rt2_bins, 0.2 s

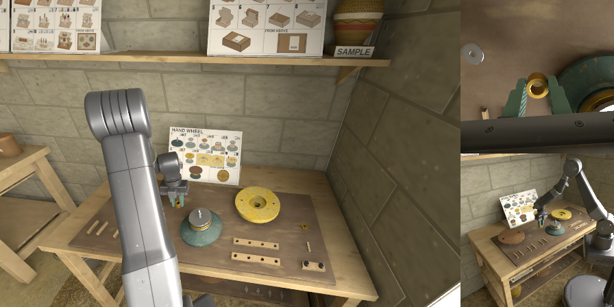R 538 -156 84, 1 0 -100, -52 -85 -1, 27. Base. Camera -92 -47 730, 72 -44 -54, -52 -85 0

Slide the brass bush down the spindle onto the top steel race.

0 101 115 151 127 128 120 211 128 128 128
